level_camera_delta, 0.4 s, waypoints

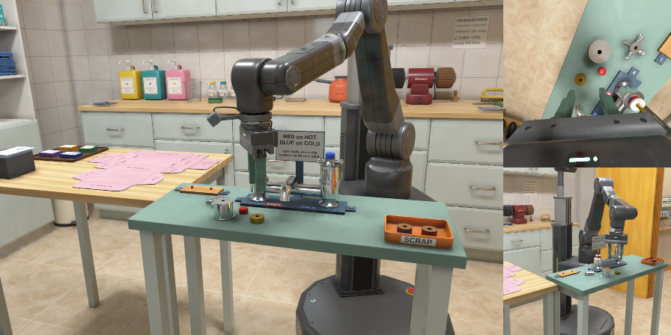R 5 269 837, 1 100 1, -25 0 97, 46. Camera 1175, -1 27 96, 100 3 0

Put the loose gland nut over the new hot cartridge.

R498554482499475500500
